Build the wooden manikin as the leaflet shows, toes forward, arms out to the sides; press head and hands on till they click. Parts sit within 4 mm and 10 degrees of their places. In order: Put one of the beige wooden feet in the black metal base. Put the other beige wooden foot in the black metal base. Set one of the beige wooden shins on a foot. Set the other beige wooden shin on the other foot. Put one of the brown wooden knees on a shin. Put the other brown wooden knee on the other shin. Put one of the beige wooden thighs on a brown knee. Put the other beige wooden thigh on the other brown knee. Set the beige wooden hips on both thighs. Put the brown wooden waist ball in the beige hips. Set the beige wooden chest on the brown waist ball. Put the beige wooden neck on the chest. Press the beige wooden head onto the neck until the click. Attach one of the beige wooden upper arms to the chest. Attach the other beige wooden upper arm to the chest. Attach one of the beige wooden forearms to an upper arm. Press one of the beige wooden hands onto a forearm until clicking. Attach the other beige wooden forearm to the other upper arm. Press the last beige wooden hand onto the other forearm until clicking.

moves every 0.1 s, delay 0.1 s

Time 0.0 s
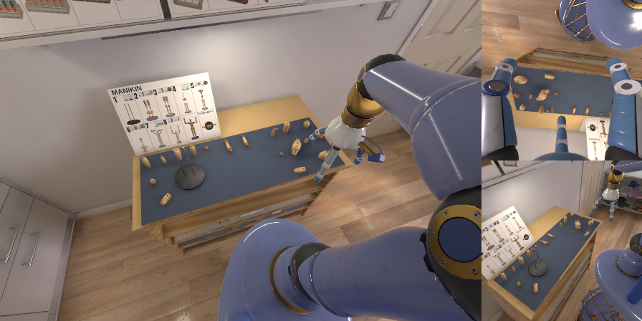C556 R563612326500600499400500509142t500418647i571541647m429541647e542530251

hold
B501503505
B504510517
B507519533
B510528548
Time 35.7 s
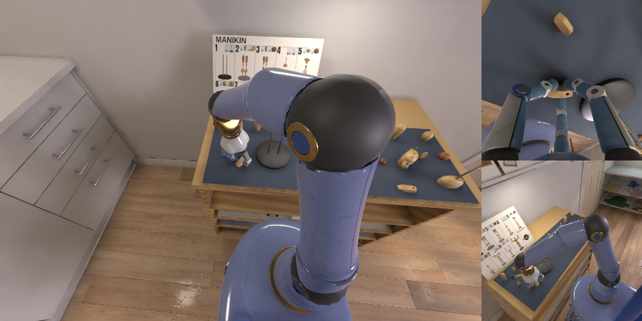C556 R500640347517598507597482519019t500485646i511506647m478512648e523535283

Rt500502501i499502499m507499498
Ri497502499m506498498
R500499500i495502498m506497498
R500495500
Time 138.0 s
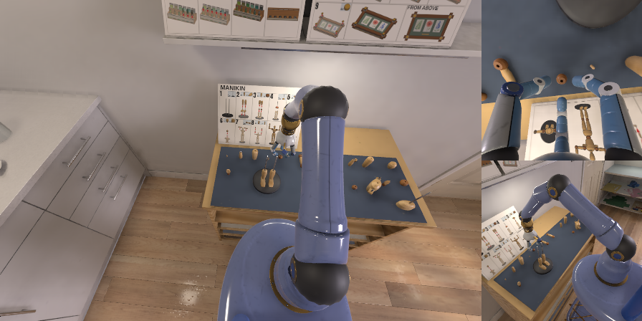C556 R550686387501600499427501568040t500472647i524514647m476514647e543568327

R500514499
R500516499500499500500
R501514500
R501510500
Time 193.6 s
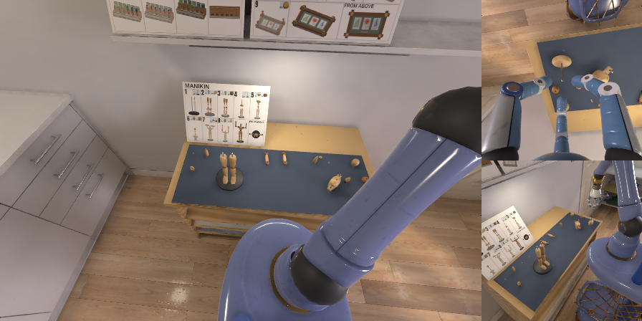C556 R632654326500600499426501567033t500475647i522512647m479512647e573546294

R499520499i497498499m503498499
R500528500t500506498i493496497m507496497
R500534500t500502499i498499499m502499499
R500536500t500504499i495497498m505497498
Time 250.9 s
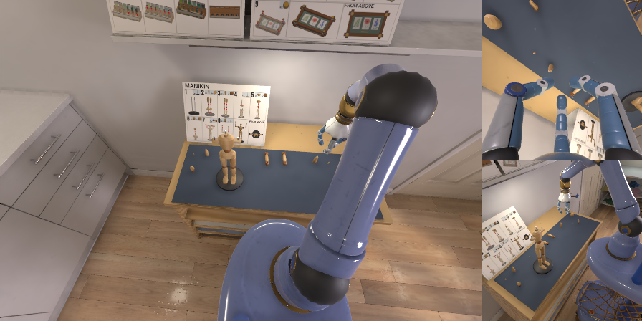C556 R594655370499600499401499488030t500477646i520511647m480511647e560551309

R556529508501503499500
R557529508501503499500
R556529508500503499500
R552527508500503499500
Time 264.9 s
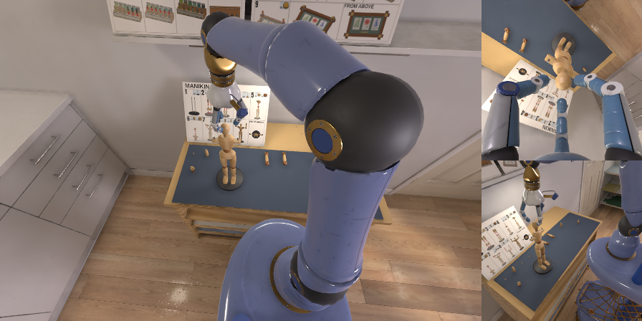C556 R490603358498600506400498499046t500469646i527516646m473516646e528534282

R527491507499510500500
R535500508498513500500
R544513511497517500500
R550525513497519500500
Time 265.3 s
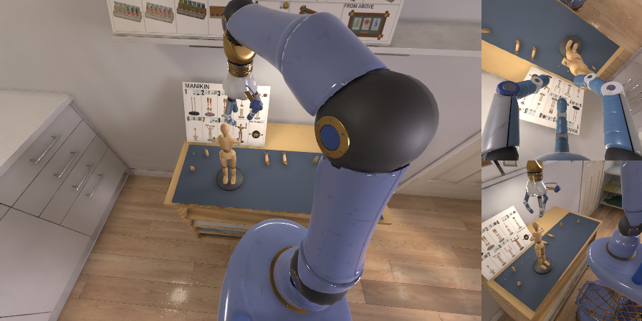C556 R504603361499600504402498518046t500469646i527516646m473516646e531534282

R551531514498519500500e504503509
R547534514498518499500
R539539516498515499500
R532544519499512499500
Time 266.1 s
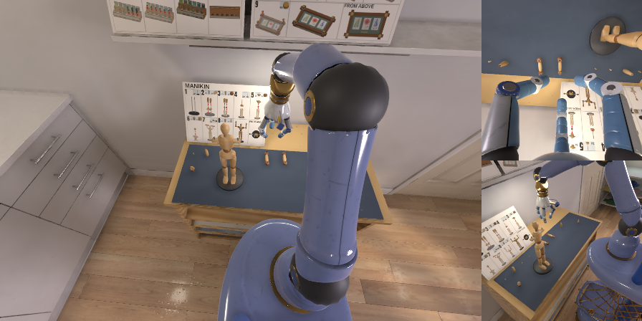C556 R532641376500600499414501551046t500469646i527516646m473516646e533544303

R501560524
R501558523
R501555522
R500549520
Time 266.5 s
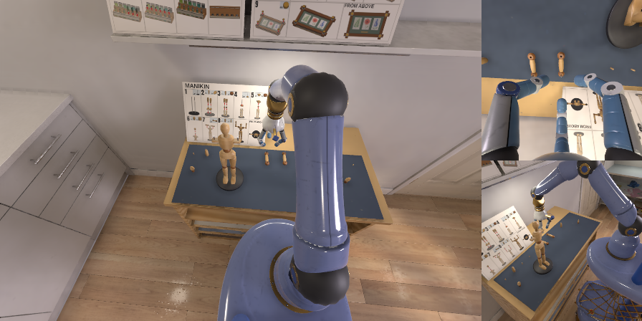C556 R533668387501600498414502551046t500469646i527516646m473516646e532557319

R500540516
R500530512
R499520508
R499511505
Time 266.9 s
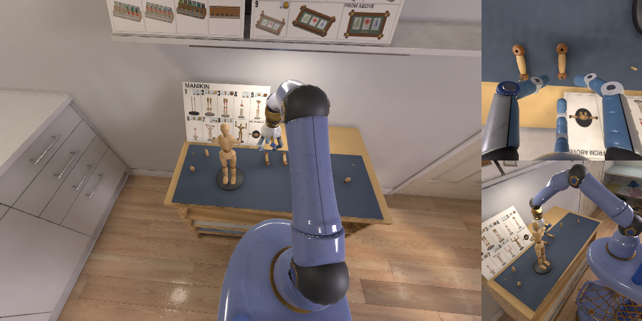C556 R533679391501600499414501551046t500469646i527516646m473516646e532567327

R499504502
hold
R500500500
hold
R500500500
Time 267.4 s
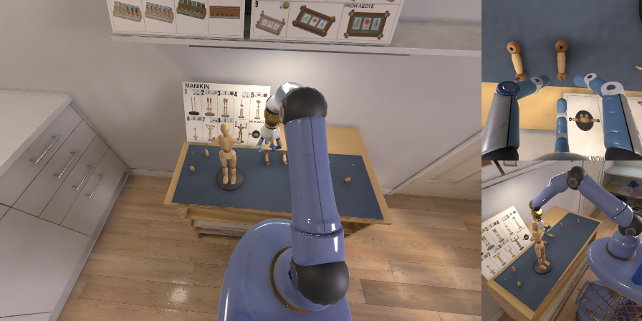C556 R533681392501600500414501551046t500469646i527516646m473516646e532568327

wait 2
R500501500t500503500i497498500m503498500
R500504500t500504500
R500509500t500499500i500499500m500499500
R500514500t500506498i492495497m509495497
R500519500t500501500i499499500m501499500e496511506
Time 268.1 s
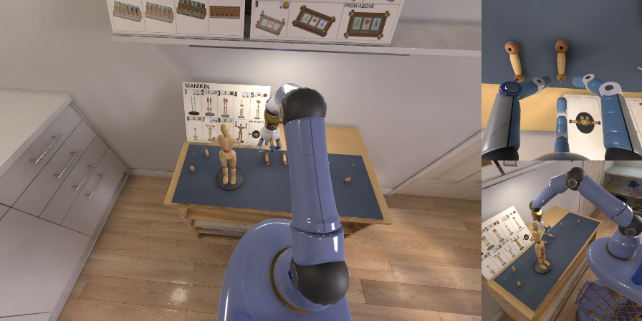C556 R533683392501600499414501551041t500471646i525514646m475514646e532570329

R500521500t500505499i494497498m506497498
R500518500t500510497i487493495m512493495
R500514500500500500500t500500501i499500500m501500500
R501508500t500496502i505503502m495503502
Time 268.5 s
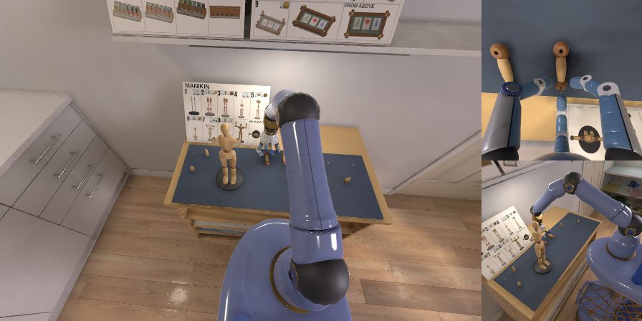C556 R533691392501600499414501551022t500479644i515509643m485509643e531575331

R500504500t500493503
hold
hold
hold
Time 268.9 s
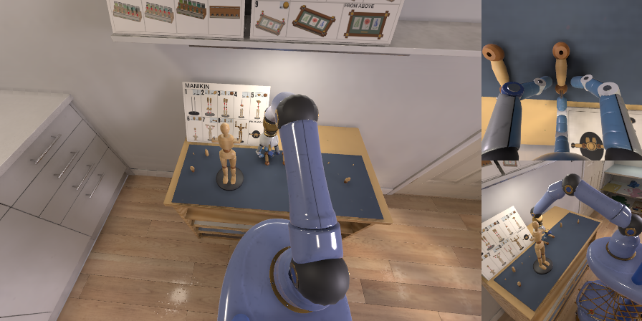C556 R533693392501600499414501551036t500474646i523513646m478513646e531576331

hold
R500500499t500504501i497498501m503498501
R500499499t500504500
Rt500505500m504498500
Rt500506500i495497500m505497500
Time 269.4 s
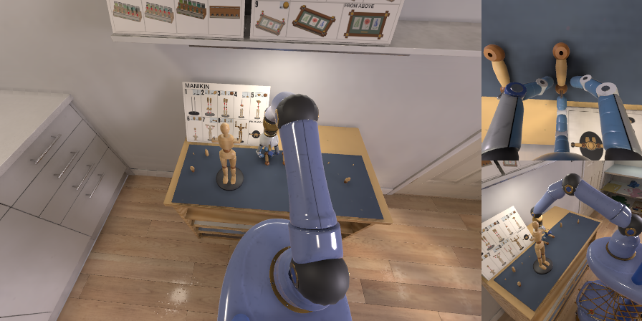C556 R533693392501600499414501551030t500478647i520512647m480512647e531575331

Rt500505500i495497500m505497500
Rt500505500i495497500m505497500
Rt500506500i495497500m505497500
R501500500t500505500i495497500m505497500
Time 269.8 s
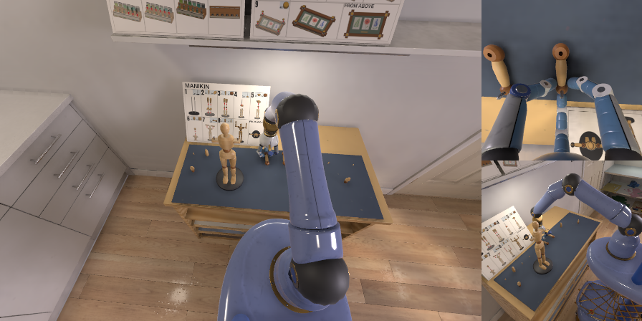C556 R533693392501600499414501551018t500484647i516509647m485509647e531575331

Rt500501500i494497500m501499500
Rt500504498i494496497m505497497
Rt500509495i488493493m512493493
Rt500514493i483490489m518490489
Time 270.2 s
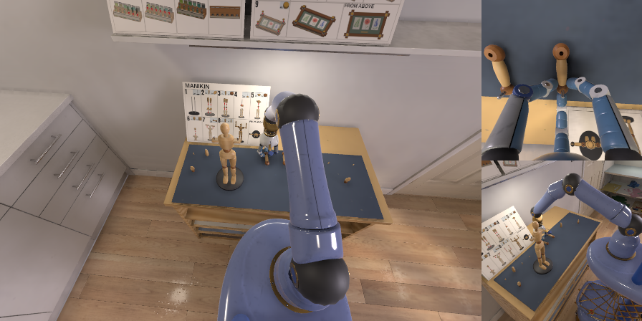C556 R533693392501600499414501551015t500485647i514508647m486508647e532575331

Ri483490489
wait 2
R500498500
R500495500
R500490500
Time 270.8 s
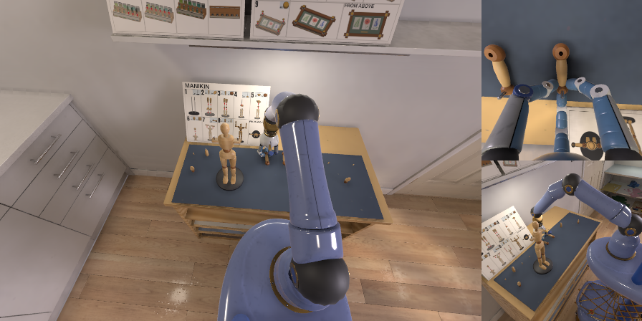C556 R533692392501600499414501551015t500486646i514508647m486508646e531575331

R500486499
R499478497
R499469494
R499460490
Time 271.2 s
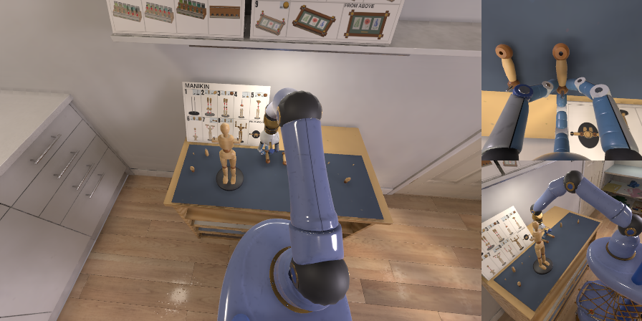C556 R533685391501600500414501551015t500486646i514508647m486508646e532568327

R499453486
R499447482
R498443478
R498440476
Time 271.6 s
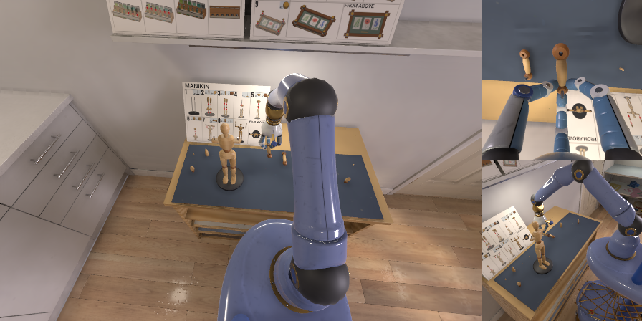C556 R533664384501600500414501551015t500486646i514508647m486508646e532553315

R498439476
R497440476499499500500
R494441476499498500500
R488445478498494500500
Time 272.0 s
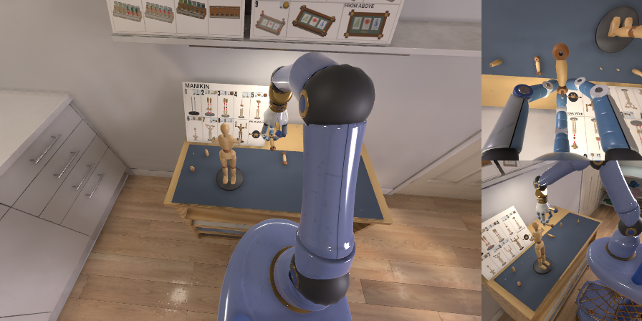C556 R531635373500600501413500550015t500486646i514508647m486508646e534540298

R482450480498489500500
R475456483499484500500
R467461485499479500500
R459466487499474500500
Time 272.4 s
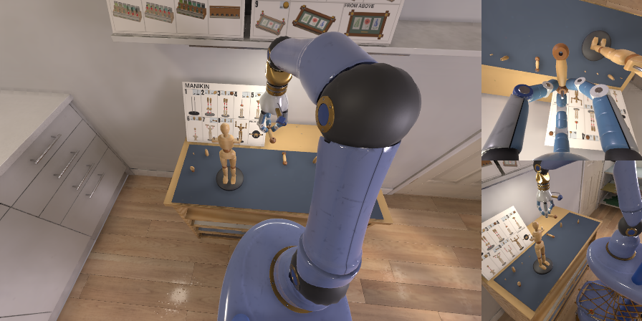C556 R520616365500600500404500529014t500486646i514508647m486507646e533535287

R453470490499470500500
R451473490499469500500
R450474490499468500500
R450473490499468500500
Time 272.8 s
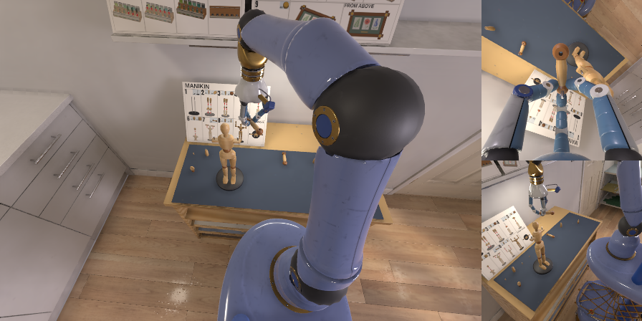C556 R502605362501600500401501490014t500486646i514508647m486507646e530535286

R450473490499468501500
R450474489500468501500e482506507
R451476490500469501500
R455481491500472500500
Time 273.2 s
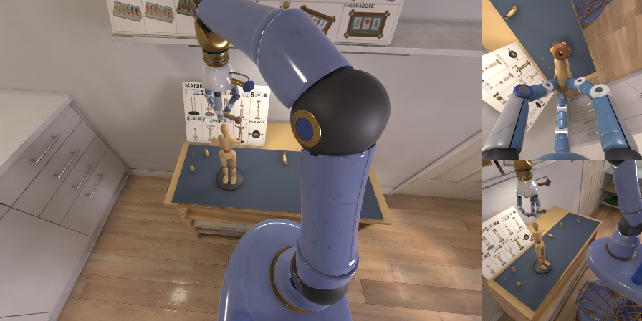C556 R481593357501600500416501445014t500486646i514508647m486507646e522538289

R461489493500475500500
R469501494500479501500
R476512495499485501500
R485525497499491501500
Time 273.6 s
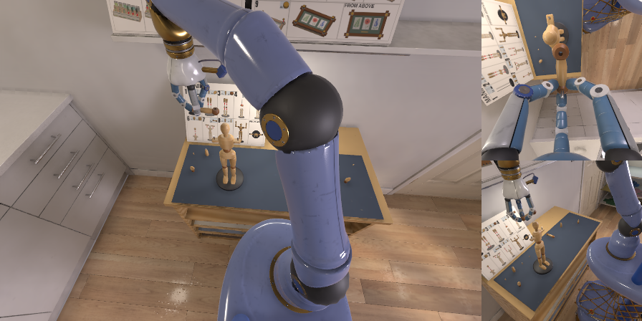C556 R465591354501600500440500420014t500486646i514508647m486507646e516542293

R492534499500495501500
R498538499
R500537500
R501532500
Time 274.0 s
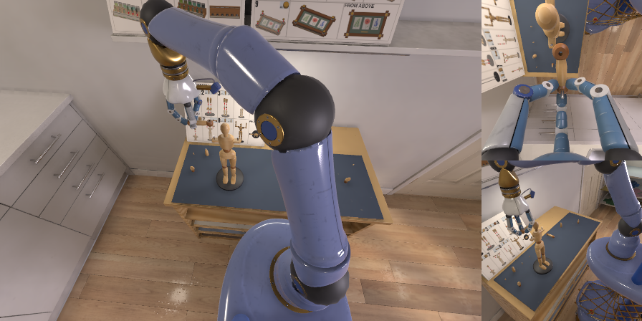C556 R462606353501600499446500416014t500486646i514508646m486507646e516542294

R501525500
R500516500
R500510500
hold
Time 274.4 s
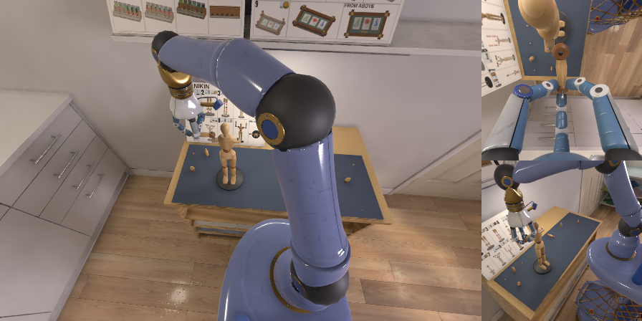C556 R462615354501600499445500416014t500486646i514508646m486507646e516542294

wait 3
R500500500
hold
hold
R500500503
R500501506500501500500
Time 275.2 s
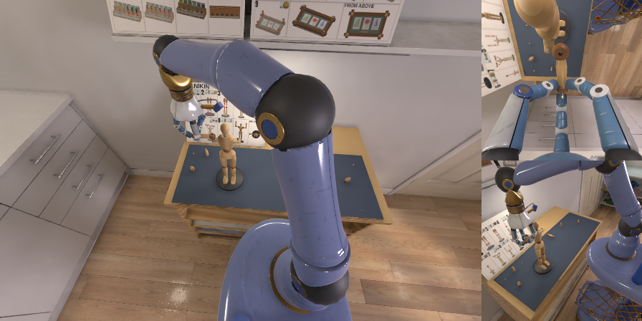C556 R462616354500600499445500416014t500486646i514508646m486507646e516542295

R501502510500502501500
R501503512500502501500
R501504510500502501500
R500505507
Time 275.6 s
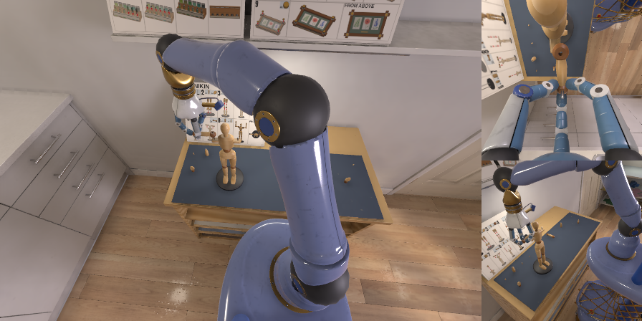C556 R462617358499600499443499418014t500486646i514508646m486507646e515544297

R500505503
R500505501
R500506500
R500506500
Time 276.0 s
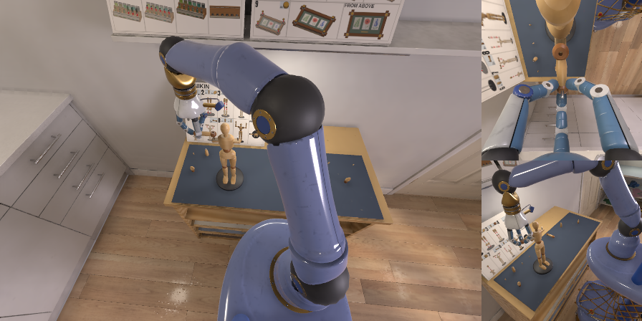C556 R462620359499600499443499418014t500486646i514508646m486507646e515545298

R501504500
R500502500
hold
R500500500
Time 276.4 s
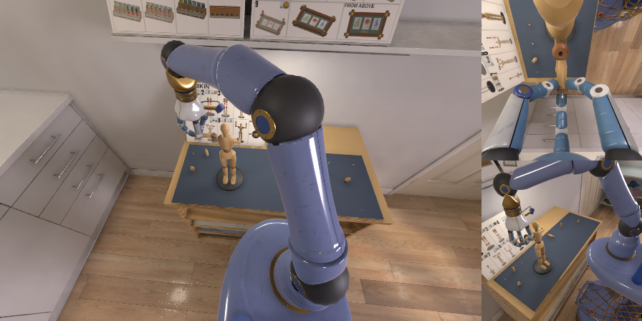C556 R462621359499600499443499418014t500486646i514508646m486507646e515545299

Rt500513493i485491491m516492491
hold
hold
R500502500
R500504500
